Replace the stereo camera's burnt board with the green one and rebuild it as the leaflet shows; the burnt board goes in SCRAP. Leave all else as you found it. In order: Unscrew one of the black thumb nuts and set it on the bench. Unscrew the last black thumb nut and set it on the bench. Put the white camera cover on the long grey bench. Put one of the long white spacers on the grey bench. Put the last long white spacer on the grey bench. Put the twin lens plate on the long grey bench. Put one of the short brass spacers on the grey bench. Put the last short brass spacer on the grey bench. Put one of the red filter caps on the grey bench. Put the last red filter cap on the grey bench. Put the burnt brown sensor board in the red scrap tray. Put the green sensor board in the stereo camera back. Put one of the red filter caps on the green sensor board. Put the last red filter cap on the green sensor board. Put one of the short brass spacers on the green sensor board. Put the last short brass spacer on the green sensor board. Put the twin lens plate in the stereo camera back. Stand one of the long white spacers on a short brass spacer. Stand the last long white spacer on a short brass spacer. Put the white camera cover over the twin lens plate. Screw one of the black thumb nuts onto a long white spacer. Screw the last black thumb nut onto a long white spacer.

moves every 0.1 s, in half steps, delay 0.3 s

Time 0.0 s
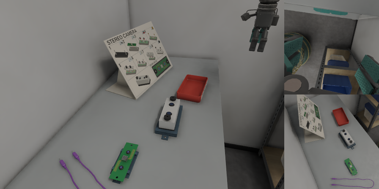C533 R621572452500600500545500590112e629453348

hold
Re519490507
Re550476521
Re569468528
Re574468533
Re575472534
R499500498e573476535
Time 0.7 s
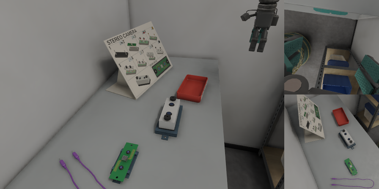C533 R621572452500600500545499589112e638449352

Re571480536
R499500498e571484536
Re571488539
Re569490540
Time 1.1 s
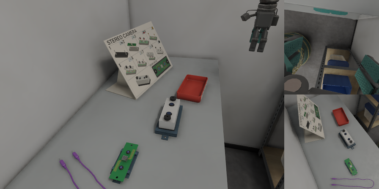C533 R621572452500600501545499589112e654444360

Re569494540
Re568498543
R497500499500500500460e565500542
R490500495500506500460e532502525
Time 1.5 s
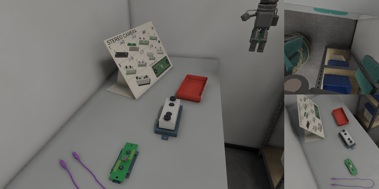C533 R621572452500600501545499589112e669442368

R478500487498516501460
R453502477498536501460
R429504468500554500466
R407508458500572500500
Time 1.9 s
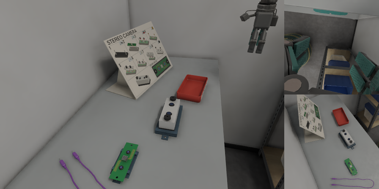C533 R619572451500600500550500587069e676442373

R393510450500584500500
R392510449500584500500
R398508452500580500500
R404508458500576500500e407538435
